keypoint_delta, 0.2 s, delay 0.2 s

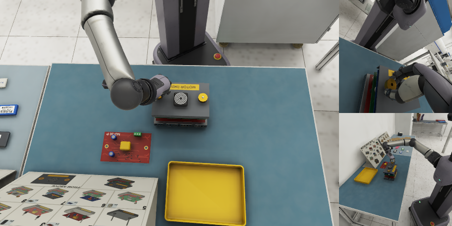R -61 642 310, 0 100 0, 64 0 77, 19, tips 13 23 104, 20 56 105, 5 54 105, -9 37 46. Base. Camera 775, -4 93 36, 100 5 0

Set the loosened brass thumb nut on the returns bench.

R488471510500499518492499483t503518495i499492498m500493497r500500500 B500500500
